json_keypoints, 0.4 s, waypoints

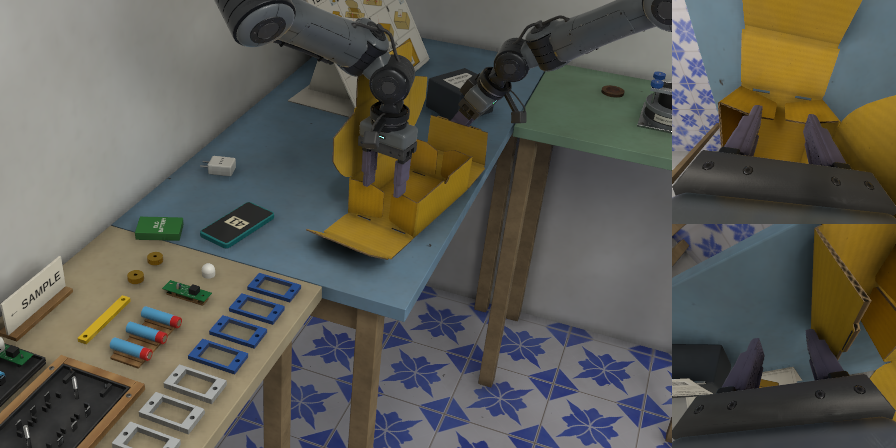R 366 -280 63, 47 17 -87, -35 94 0, 56. L 229 30 87, 0 0 -100, 94 34 0, 55. Base. Camera -846 955 913, 67 -51 -54, -58 -81 4
{"right": {"points": [309.5, -300.1, 167.2, 378.7, -315.1, 63.2, 352.4, -244.2, 63.0]}, "left": {"points": [229.2, 30.5, 207.3, 264.7, 43.0, 87.3, 193.8, 17.2, 87.3]}, "base": [0.0, 0.0, 0.000]}

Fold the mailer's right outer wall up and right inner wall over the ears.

{"right": {"points": [296.5, -266.1, 202.0, 365.7, -281.2, 97.9, 339.4, -210.2, 97.7]}, "left": {"points": [226.8, 31.0, 202.7, 262.2, 43.9, 82.6, 190.9, 18.1, 82.8]}}
